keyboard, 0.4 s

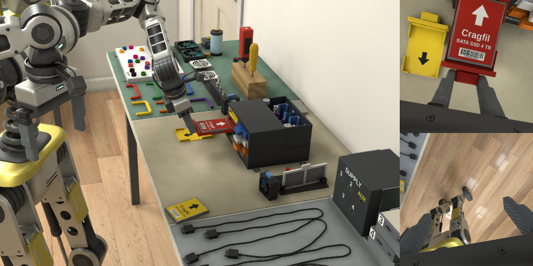R -252 518 866, 0 100 0, -51 0 -86, 110. L -22 843 1486, 33 94 9, 26 0 -96, 34. Base. Camera 931, 0 50 86, 100 -1 0

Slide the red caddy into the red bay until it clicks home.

L> d7 r1 w2 x11
